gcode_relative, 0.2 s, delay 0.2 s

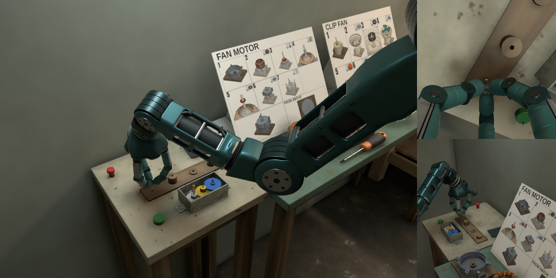R 536 206 45, 0 0 -100, -99 13 0, 8, tips 0 -13 152, 11 6 152, -10 6 152. Base. Camera -24 519 606, 61 -55 -57, -68 -74 -1

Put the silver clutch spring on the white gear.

G91 G1 X-27.4 Y-13.8 Z22.7 A0.1 B-0.2 C1.3 S0.0
